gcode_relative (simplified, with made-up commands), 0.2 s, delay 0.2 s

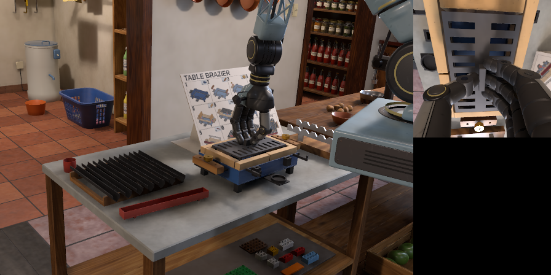R 532 -136 125, 8 -2 -100, 95 -29 8, 6, tips 0 -16 175, 30 11 178, 0 14 178, -30 10 177. Base. Camera -73 1109 599, 49 -80 -33, -84 -54 5

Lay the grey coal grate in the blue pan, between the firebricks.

G91 G1 X-0.4 Y0.4 Z-15.4 A0.0 B0.0 C0.0 S0.0
